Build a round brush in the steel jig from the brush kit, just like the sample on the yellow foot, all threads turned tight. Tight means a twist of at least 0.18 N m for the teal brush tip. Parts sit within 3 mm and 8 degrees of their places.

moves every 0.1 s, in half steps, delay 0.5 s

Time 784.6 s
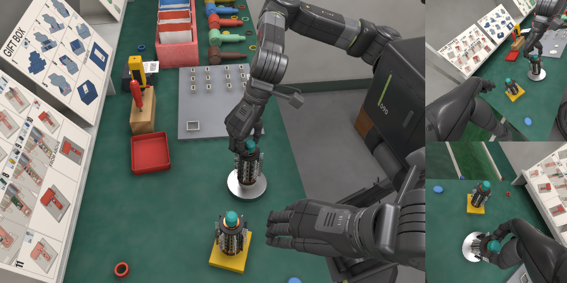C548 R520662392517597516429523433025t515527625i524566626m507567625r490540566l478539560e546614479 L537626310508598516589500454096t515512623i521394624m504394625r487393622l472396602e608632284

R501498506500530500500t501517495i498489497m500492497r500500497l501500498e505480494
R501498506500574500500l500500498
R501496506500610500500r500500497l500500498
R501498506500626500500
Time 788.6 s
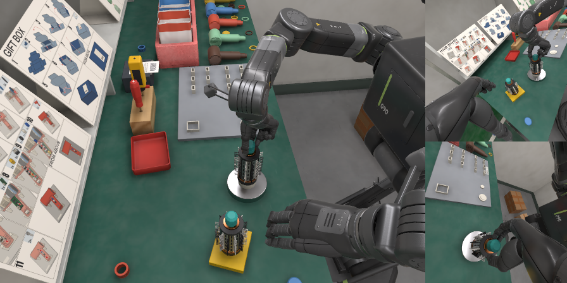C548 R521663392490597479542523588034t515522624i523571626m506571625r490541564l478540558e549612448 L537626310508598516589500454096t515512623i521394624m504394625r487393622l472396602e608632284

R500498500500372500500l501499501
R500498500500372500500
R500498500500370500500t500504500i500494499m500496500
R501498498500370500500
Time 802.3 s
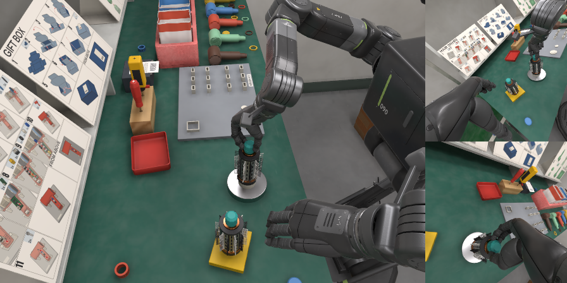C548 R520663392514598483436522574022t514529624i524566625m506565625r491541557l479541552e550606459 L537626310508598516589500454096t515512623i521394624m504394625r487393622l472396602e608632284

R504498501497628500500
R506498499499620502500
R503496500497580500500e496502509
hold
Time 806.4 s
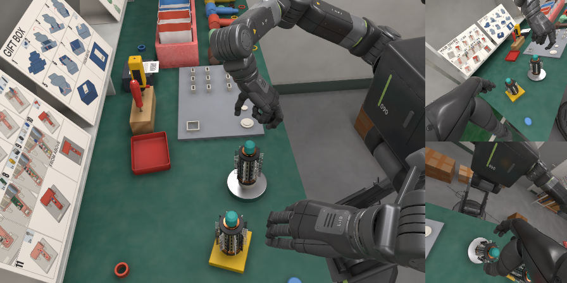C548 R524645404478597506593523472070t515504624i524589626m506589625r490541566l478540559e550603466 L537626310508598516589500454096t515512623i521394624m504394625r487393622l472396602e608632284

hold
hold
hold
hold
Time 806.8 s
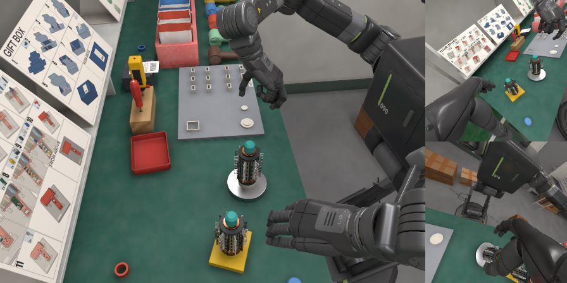C548 R527640415478597506593523472070t515504624i524589626m506589625r490541566l479539560e552600478 L537626310508598516589500454096t515512623i521394624m504394625r487393622l472396602e608632284

hold
hold
hold
hold
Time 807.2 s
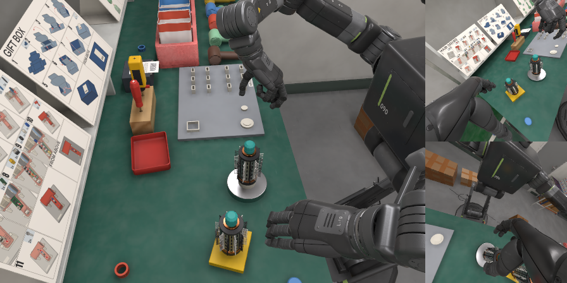C548 R527640415478597506593522472070t515504624i524589626m506589625r490541566l479539560e553600479 L537626310508598516589500454096t515512623i521394624m504394625r487393622l472396602e608632284

hold
hold
hold
hold
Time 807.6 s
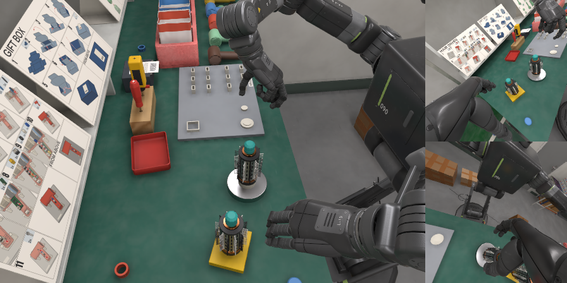C548 R527640415478597506593522472070t515504624i524589626m506589625r490541566l479539560e553600479 L537626310508598516589500454096t515512623i521394624m504394625r487393622l472396602e608632284

done
